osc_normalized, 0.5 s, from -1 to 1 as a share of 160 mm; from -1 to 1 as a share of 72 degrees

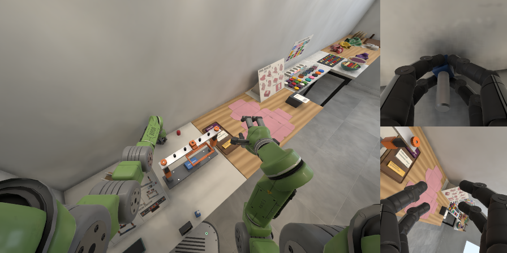R 458 -196 1250, 87 -1 -50, 50 2 87, 45, tips 18 -31 147, 18 31 147, -18 31 147, -18 -30 147. L 649 258 828, 16 8 -98, -46 89 0, 3, tips 19 13 147, 18 -6 148, -18 -14 147, -18 9 148. Base. Camera 110 5 1665, 63 4 -77, 7 -100 0

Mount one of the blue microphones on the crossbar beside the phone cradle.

[0.002, 0.000, -0.001, 0.000, 0.000, 0.000, 0.28, 0.000, 0.000, 0.000, 0.000, 0.000, 0.000, 0.000, 0.000, 0.000, 0.000, 0.000, 0.000, 0.002, 0.000, 0.065, 0.000, 0.000, 0.000, 0.99, 0.002, -0.091, -0.049, 0.000, 0.130, -0.084, 0.000, 0.126, -0.069, 0.000, -0.108, -0.075, 0.000, 0.000, 0.000]
